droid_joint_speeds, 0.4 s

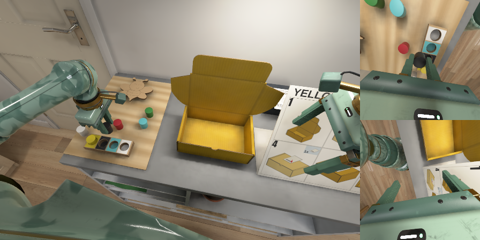R joints 88 54 -76 124 130 -104 3, 388 -170 242, -4 25 -97, 99 16 0, 110. L joints 8 59 -10 125 105 -126 -1, 345 366 93, 0 0 -100, -99 -17 0, 30. Torso joints 342. Base. Head 20 54. Camera 133 25 569, 55 20 -81, 34 -94 0

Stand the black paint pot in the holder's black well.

[0.00, 0.00, 0.00, 0.00, 0.00, 0.00, 0.00, 0.00, -0.60, 0.05, 0.43, 0.16, -0.18, 0.23, -0.21, 0.81, -0.001, 0.000, 0.000, 0.000, 0.00, 0.00]
